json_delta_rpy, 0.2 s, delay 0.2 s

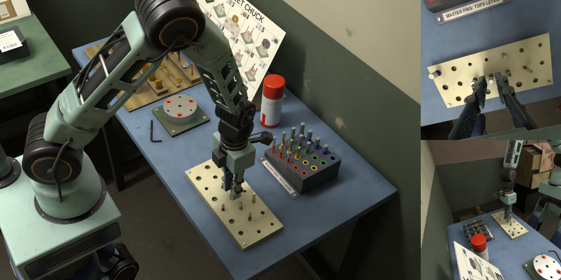R 404 -57 41, 1 1 -100, 0 -100 -1, 22. Base. Camera -52 -704 1080, 35 58 -74, 85 -52 -1

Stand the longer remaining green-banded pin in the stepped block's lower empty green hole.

{"arm": {"grip": 0.00}}
